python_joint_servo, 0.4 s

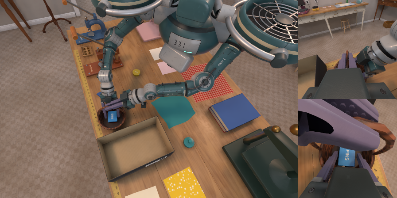R joints 13 46 -30 89 53 -49 -11, 398 -246 37, 47 26 -85, 48 -88 0, 58. L joints 54 -12 -81 55 40 -22 13, 408 -241 162, 42 -77 -48, -88 -47 0, 7. Torso joints 690. Camera 661 39 851, -47 -15 -87, -37 93 4
right.servo_j([0.233, 0.796, -0.524, 1.557, 0.918, -0.861, -0.193])
right.gripper.move(0.058)
left.servo_j([0.937, -0.204, -1.413, 0.960, 0.700, -0.378, 0.223])
left.gripper.move(0.007)
torso.move(0.690)

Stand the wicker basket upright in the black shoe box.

right.servo_j([0.176, 0.914, -0.463, 1.742, 0.948, -0.926, -0.103])
left.servo_j([0.937, -0.205, -1.413, 0.959, 0.701, -0.378, 0.223])
left.gripper.move(0.000)
